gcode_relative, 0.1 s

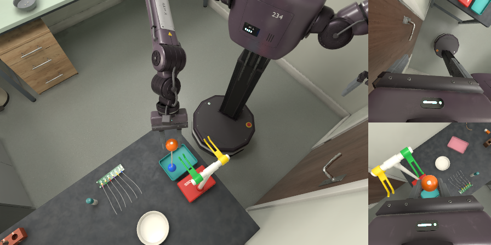R 660 -55 488, 45 36 -82, 62 -78 0, 40. L 286 386 638, 0 0 -100, 0 -100 0, 110. Camera 852 93 1202, -36 -20 -91, -53 85 2

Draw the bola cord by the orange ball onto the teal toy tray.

T1 G91 G1 X-1.8 Y-5.9 Z-9.4 A0.0 B0.0 C0.0 S30.2
T2 G91 G1 X-0.3 Y-0.3 Z0.1
